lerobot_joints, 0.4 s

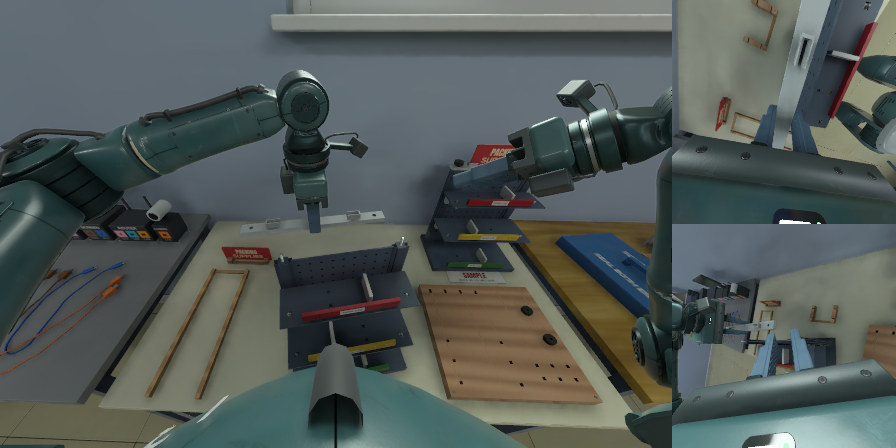R joints 42 45 0 125 86 -98 39, 426 -209 450, 46 61 -64, 35 -79 -50, 20. L joints 92 21 -78 96 93 -102 -6, 439 41 355, 1 -1 -100, -99 -14 -1, 22. Torso joints 494. Base. Head 0 42. Camera 113 0 641, 74 0 -67, 0 -100 0
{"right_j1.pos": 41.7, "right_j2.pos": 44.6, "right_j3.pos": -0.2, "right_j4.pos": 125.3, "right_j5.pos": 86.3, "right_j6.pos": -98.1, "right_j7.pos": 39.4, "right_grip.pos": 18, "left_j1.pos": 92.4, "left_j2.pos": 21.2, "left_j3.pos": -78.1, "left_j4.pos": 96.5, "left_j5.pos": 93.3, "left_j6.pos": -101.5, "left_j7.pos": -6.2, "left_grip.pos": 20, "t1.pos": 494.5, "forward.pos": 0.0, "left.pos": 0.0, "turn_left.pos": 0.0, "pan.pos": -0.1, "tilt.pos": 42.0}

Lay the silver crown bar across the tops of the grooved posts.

{"right_j1.pos": 42.0, "right_j2.pos": 44.6, "right_j3.pos": -0.4, "right_j4.pos": 125.3, "right_j5.pos": 86.3, "right_j6.pos": -98.2, "right_j7.pos": 39.6, "right_grip.pos": 18, "left_j1.pos": 95.4, "left_j2.pos": 13.0, "left_j3.pos": -81.5, "left_j4.pos": 96.0, "left_j5.pos": 95.6, "left_j6.pos": -98.8, "left_j7.pos": 4.0, "left_grip.pos": 0, "t1.pos": 493.6, "forward.pos": 0.0, "left.pos": 0.0, "turn_left.pos": 0.0, "pan.pos": -0.1, "tilt.pos": 42.0}
